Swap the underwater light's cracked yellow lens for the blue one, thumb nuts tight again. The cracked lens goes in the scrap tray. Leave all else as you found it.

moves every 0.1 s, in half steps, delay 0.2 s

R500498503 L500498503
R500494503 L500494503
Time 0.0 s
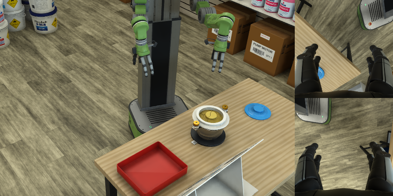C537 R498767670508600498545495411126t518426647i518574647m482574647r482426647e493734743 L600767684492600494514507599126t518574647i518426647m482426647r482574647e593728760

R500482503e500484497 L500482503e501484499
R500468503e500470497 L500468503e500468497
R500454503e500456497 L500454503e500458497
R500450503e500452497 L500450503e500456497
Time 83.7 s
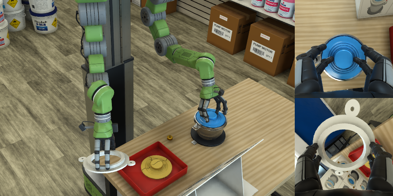C537 R464752488506594466506534594126t518428647i518572646m482573646r482428647e449729577 L581769574521592466415500447088t518552647i518448647m482463646r482537646e527725659

Ri503456504m503451504r503549503 Lr500511500
Ri503456504m503451504r503549503 Lm500494500
Ri503456504m503451504r503549503
Ri503456504m503451504r503549503 L500496503r500502500
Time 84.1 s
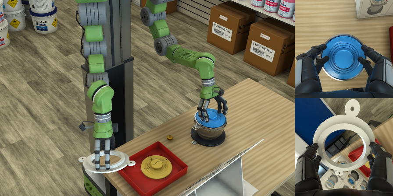C537 R464752488506594466506534594126t518428647i518572646m482573646r482428647e449729577 L581769574521592466415500447088t518552647i518448647m482449647r482550647e527725659

Ri503456504m503451504r503549503 L500482503
Ri503456504m503451504r503549503 L500466503
Ri503456504m503451504r503549503 L500456503
Ri503456504m503451504r503549503 L499456501
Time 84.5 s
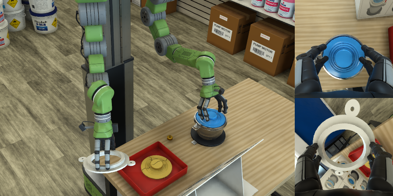C537 R464752488506594466506534594126t518428647i518572646m482573646r482428647e449729577 L581766574522592466415500447088t518552647i518448647m482448647r482552647e527724659

Ri503456504m503451504r503549503 L500470503
Ri503456504m503451504r503549503 L500488503
Ri503456504m503451504r503549503
Ri503456504m503451504r503549503
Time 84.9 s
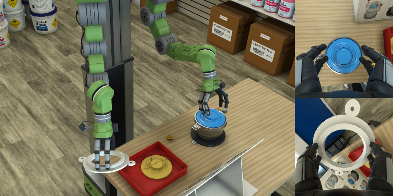C537 R464752488506594466506534594126t518428647i518572646m482573646r482428647e449729577 L581759574521592466415500447088t518552647i518448647m482448647r482552647e528723658

Ri503456504m503451504r503549503
Ri503456504m503451504r503549503
Ri503456504m503451504r503549503 L499498504500498500500t500498500i500502500m500501500r500498500
Ri503456504m503451504r503549503 L500498508497486506500t500492500i500507500m500507500r500492500
Ri503456504m503451504r503549503 L505498515495468514500t500488500i500511500m500511500r500488500
Ri503456504m503451504r503549503 L509500525492444523500i500511500m500511500r500488500
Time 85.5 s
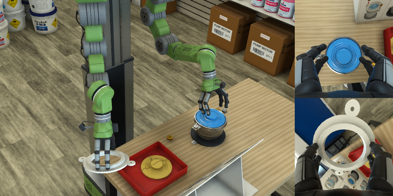C537 R464752488506594466506534594126t518428647i518572646m482573646r482428647e449729577 L581759574522592466416499445086t518551647i518449647m482449647r482551647e528723658

Ri503456504m503451504r503549503 L512498531491424530500i500512500m500511500r500488500
Ri503456504m503451504r503549503 L514498535490414531500t500497500i500512500m500512500r500488500
R502498504i503456504m503451504r503549503 L514498538490408531500t500494500i500512500m500512500r500488500
R517498508501496501500i503456504m503451504r503549503 L514500538491406533500t500489500i500512500m500512500r500488500
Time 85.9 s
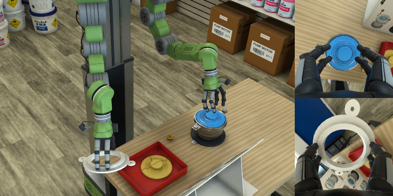C537 R464752488506594466506534594126t518428647i518572646m482573646r482428647e449729577 L583759579519593470452482414061t518540647i518462647m482462647r482537647e528723659

R540498513502492504500i503456504m503451504r503549503 L512498536491406533500t500488500i500511500m500511500r500493500
R573500519503486506500i503456504m503451504r503549503 L514498538494406530500t500487500i500506500m500506500r500495500
R598502527507482507500i503456504m503451504r503549503 L514500538494406527500t500494500i500504500m500505500r500496500
R611502528507480507500i503456504m503451504r503549503 L514500538494406527500t500497499i500505499m500505499r500496499
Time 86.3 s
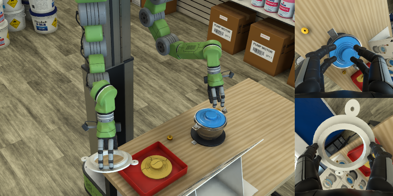C537 R473752490505595468499532595126t518428647i518572646m482573646r482428647e452728577 L586759588515596476535472410033t518526647i518477647m482477647r482524647e529724659

R615502532507480507500i503456504m503451504r503549503 L514500538495404526500t500490496i500516495m500516495r500484495
R614502537507478507500i503456504m503451504r503549503 L515498536496404524500t500498500i500501500m500500499r500499500
R611502542506478506500i503456504m503451504r503549503 L514498538498404523500m500496501
R609502548506478506500i503456504m503451504r503549503 L511500538499404521500
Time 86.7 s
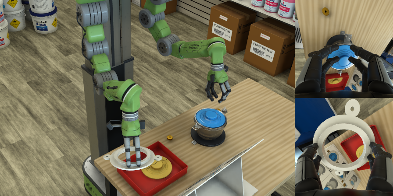C537 R499753497504597474483526595126t518428647i518572646m482573646r482428647e462725575 L589759596512598482590482459015t518517645i518487644m482487644r482514644e531725659

R606502554507478504500t498535504i503456504m503451504r503549503 L512498536499404518500i500496501
R602502561507478504500i503456504m503451504r503549503 L512498536499402518500
R599502567507478504500i503456504m503451504r503549503 L512500536500402517500i500499500
R597502570509480503500i503455504m503451504r503549503 L512500536502402516500
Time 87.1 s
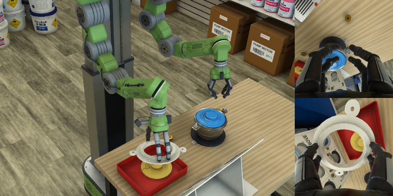C537 R520754507503598479468521592126t518429647i518572646m482573646r482428647e473722575 L592759603508599487597495523025t518521647i518480647m482479647r482520646e533726659

R593502574509480503500i503455504m503451504r503548503 L512498536503402514500
R588502578507478504500i503455504m503451504r503548503e527492506 L512498536505402513500e507482501
R584502583509478503500i503455504m503451504r503548503e547484517 L512500536503402511500
R579502588509480503500i503455504m503451504r503548503 L509502537505402510500
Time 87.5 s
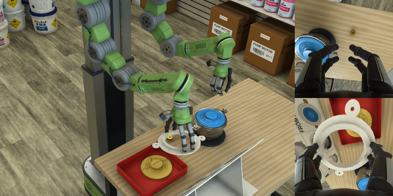C537 R541756523502599485453514587126t518429647i518572646m482573646r482428647e483719578 L595759612504600493555503584026t518521647i518479647m482479647r482521647e535725660

R575504593507478501500i503455504m503451504r503548503 L511512535506406508500
R569502596507478501500i503455504m503451504r503548503 L509550528506426506500
R563502599507480501500i503455504m503451504r503548503 L503592517504454501500
R561502602510480501500i503455504m503451504r503548503 L500612508503478500500
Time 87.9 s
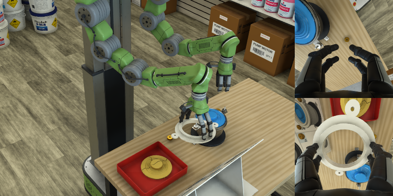C537 R559757543501600491439508579126t518429647i518572646m482573646r482429647e493715584 L597762619500600498486502599026t518521647i518479647m482479647r482521647e536728660

R559502600510480501500i503455504m503451504r503548503 L499610501
R556504598508480500500i503455504m503451504r503548503 L497586500
R551510592506482500500i503455504m503451504r503548503 L494558500
R530522561504488498500i503455504m503451504r503548503 L494530500497500497500
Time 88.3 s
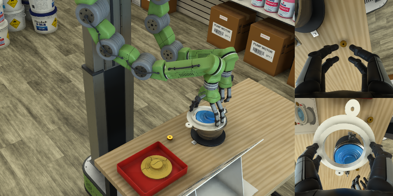C537 R573758565500600497427502569126t518429647i518572646m482573646r482429647e502711591 L598786621499600501471499596026t518521647i518479647m482479647r482521647e534737662

R511534527i503455504m503451504r503548503 L497510500
R500524506i503455504m503450504r503548503
R496508499501500499500i503455504m503450504r503548503 L496500499
Ri503455504m503450504r503548503 Le501476499
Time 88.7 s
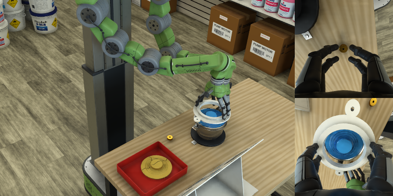C537 R579764577499600499422500563126t518429647i518572646m482573646r482429647e504711594 L598792621500600500470500595026t518521647i518479647m482479647r482521647e533738662

Ri503455504m503450504r503548503 L497498500
Ri503455504m503450504r503548503 Le504474498
Ri503455504m503450504r503548503 Le504474498
Ri503455504m503450504r503547503
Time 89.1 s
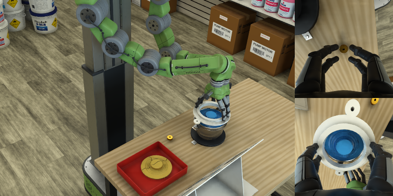C537 R579764577500600500422500563126t518429647i518572646m482573646r482429647e504711594 L598792621500600500471500596026t518521647i518479647m482479647r482521647e533738662

R493498499i503455504m503450504r503547503 L496496499
Ri503455504m503450504r503547503
Ri503455504m503450504r503547504
R497496500i503455504m503450504r503547504
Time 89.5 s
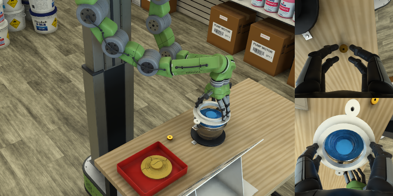C537 R579765577500600500422500563126t518429647i518572646m482573646r482429647e504712594 L598792621500600500471500596026t518521647i518479647m482479647r482521647e533738662

Ri503455504m503450504r503547504 Le504474498
Ri503455504m503450504r503547504
Ri503455504m503450504r503547504 L497498500
R497500500i503455504m503450504r503547504
R496510499i503455504m503450504r503547504
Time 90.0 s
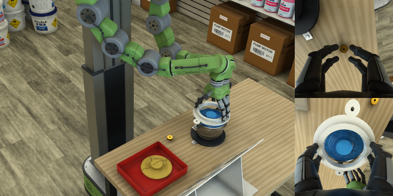C537 R579764577500600500422500563126t518429647i518572646m482573646r482429647e504712594 L598792621500600500471500596026t518521647i518479647m482479647r482521647e533738662

R494518500497502500500i503455504m503450504r503547504
R496518502i503455504m503450504r503547504
R497516500i503455504m503450504r503547504
R497516500i503455504m503450504r503547504
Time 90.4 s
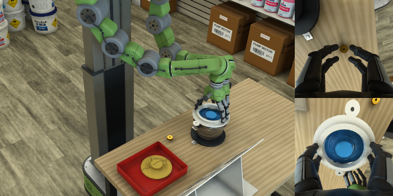C537 R579768576500600499423501564126t518429647i518572646m482573646r482429647e504713594 L598792621500600500471500596026t518521647i518479647m482479647r482521647e533738662

R496514502i503455504m503450504r503547504
Ri503455504m503450504r503547504
Ri503455504m503450504r503547504
Ri503455504m503450504r503547504
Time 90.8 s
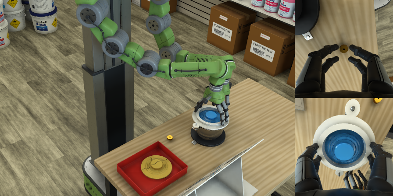C537 R579771576500600499423501564126t518429647i518573646m482574646r482428647e503713594 L598792621500600500471500596026t518521647i518479647m482479647r482521647e533738662

Ri503455504m503450504r503547504
R497502500t499520504i502473505m502470506r502528505
Rt500503501i500496502m500495502r500505502
Rt500499500i500501500m500501500r500499500
Rt500499500i500501500m500501500r500499500
Rt500499500i500501500m500501500r500499500
Rt500498500i500501500m500501500r500498500
Rt500493497i500506497m500506497r500493497
Rt500486492i500511494m500510494r500487492
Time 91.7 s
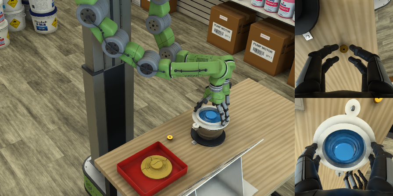C537 R579771576500600499423501564126t518426646i518576645m482577645r482425646e503713594 L598792621500600500471500596026t518521647i518479647m482479647r482521647e533738662

Rt500488492i500511493m500511493r500487492
Rm500507495r500492494
Rt500498498
hold
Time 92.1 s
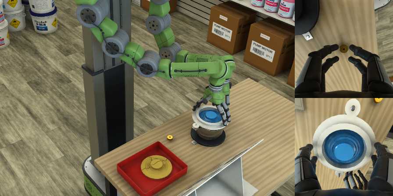C537 R579771576500600499423501564126t518413639i518586640m482586639r482413639e503713594 L598792621500600500471500596026t518521647i518479647m482479647r482521647e533738662

hold
hold
R497492500
R497476500
R496462502
